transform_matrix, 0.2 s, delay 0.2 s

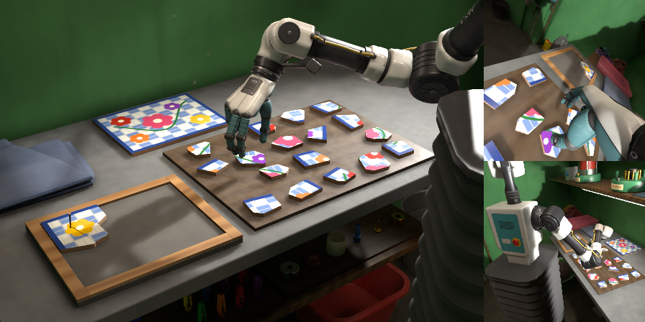R 468 -305 924, 2 3 -100, 59 81 4, 63, tips 15 8 124, 24 85 126, 6 86 125, -10 40 66, -21 39 59. Base. Camera 373 949 1599, 8 -87 -49, -100 -9 -1
matrix: -0.807 0.591 0.020 0.468 0.591 0.806 0.030 -0.305 0.001 0.036 -0.999 0.924; gripper: 0.063; thumb: 0.015 0.008 0.124; index: 0.024 0.085 0.126; middle: 0.006 0.086 0.125; ring: -0.010 0.040 0.066; little: -0.021 0.039 0.059
base: 0.000 0.000 0.000

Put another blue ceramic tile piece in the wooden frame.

matrix: -0.778 0.628 0.012 0.410 0.628 0.778 0.017 -0.411 0.001 0.021 -1.000 0.922; index: 0.024 0.086 0.126
